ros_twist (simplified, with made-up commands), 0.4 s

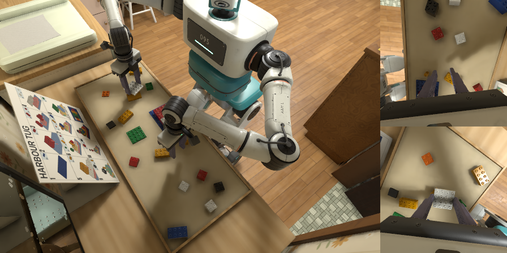R 382 -196 69, 0 -1 -100, -94 -33 1, 63. L 426 186 73, 0 -1 -100, 99 17 -1, 42. Base. Camera 638 489 816, -36 -40 -84, -77 64 2

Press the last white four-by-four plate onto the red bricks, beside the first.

right_twist: {linear: {x: -0.043, y: 0.234, z: 0.014}, angular: {x: 0.00, y: -0.01, z: -0.55}}
right_gripper: {position: 0.053}
left_twist: {linear: {x: 0.094, y: 0.192, z: -0.015}, angular: {x: 0.01, y: 0.01, z: 0.32}}
left_gripper: {position: 0.042}
cmd_vel: {linear: {x: 0.000, y: 0.000}, angular: {z: 0.000}}
